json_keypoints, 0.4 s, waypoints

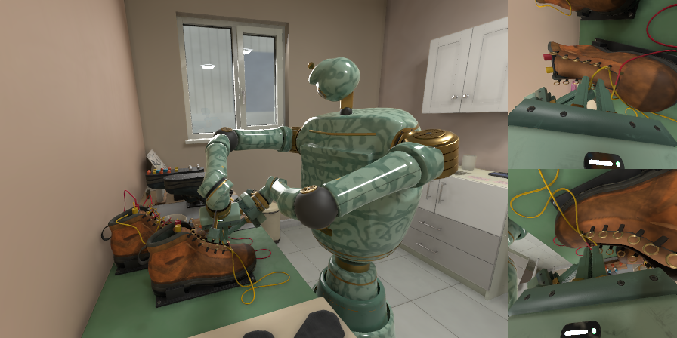R 477 -115 917, -21 -40 -89, 94 -35 -6, 4. L 451 -142 922, 83 -15 -54, -51 21 -83, 15. Base. Camera 710 511 1280, -47 -85 -22, -87 49 -3
{"right": {"points": [501.6, -67.2, 1023.8, 465.7, -111.1, 917.4, 487.9, -119.3, 915.9]}, "left": {"points": [351.5, -124.7, 987.1, 441.9, -138.6, 907.5, 459.7, -146.0, 936.7]}, "base": [0.0, 0.0, 0.000]}

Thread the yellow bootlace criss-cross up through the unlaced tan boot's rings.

{"right": {"points": [501.6, -67.2, 1023.8, 467.4, -111.6, 917.3, 486.1, -118.6, 916.1]}, "left": {"points": [362.0, -129.6, 983.5, 452.5, -141.3, 903.6, 470.4, -149.1, 932.7]}}
